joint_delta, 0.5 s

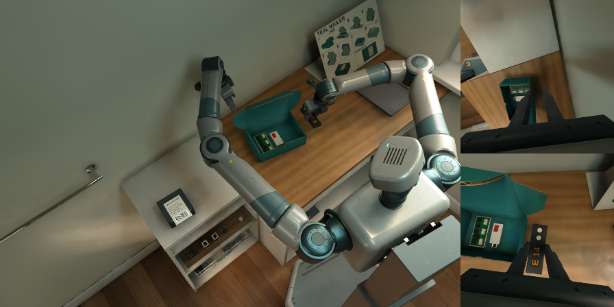R joints 97 36 -97 112 -104 82 -99, 633 -152 124, 30 -3 -95, -7 -100 1, 39. L joints 99 21 -86 51 -77 95 -58, 780 168 241, -1 -21 -98, 100 0 -1, 30. Torso joints 686. Base. Camera -189 553 1455, 52 -18 -84, -45 -89 -9

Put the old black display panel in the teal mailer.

R430355480372438466536492 L500501500502500500501500 B500500500
